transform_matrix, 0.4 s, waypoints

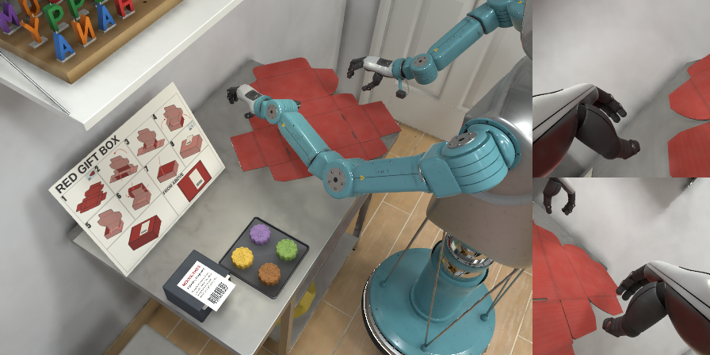R 559 -128 77, 46 9 -88, 87 18 47, 45, tips 15 17 124, 21 77 125, 4 77 125. L 737 221 78, 47 0 -88, -88 2 -47, 45, tips 15 -17 124, 21 -77 125, 4 -77 125. Base. Camera -65 915 1116, 43 -43 -80, -71 -71 0
right matrix: -0.197 0.867 0.458 0.559 0.980 0.176 0.089 -0.128 -0.004 0.466 -0.885 0.077; gripper: 0.045; thumb: 0.015 0.017 0.124; index: 0.021 0.077 0.125; middle: 0.004 0.077 0.125
left matrix: -0.016 -0.883 0.469 0.737 -1.000 0.015 -0.004 0.221 -0.004 -0.469 -0.883 0.078; gripper: 0.045; thumb: 0.015 -0.017 0.124; index: 0.021 -0.077 0.125; middle: 0.004 -0.077 0.125
base: 0.000 0.000 0.000

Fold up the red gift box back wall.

right matrix: -0.197 0.868 0.457 0.560 0.980 0.176 0.089 -0.129 -0.003 0.465 -0.885 0.034; thumb: 0.015 0.016 0.124
left matrix: -0.016 -0.880 0.474 0.737 -1.000 0.013 -0.010 0.219 0.003 -0.474 -0.880 0.033; index: 0.021 -0.076 0.126; middle: 0.004 -0.078 0.125
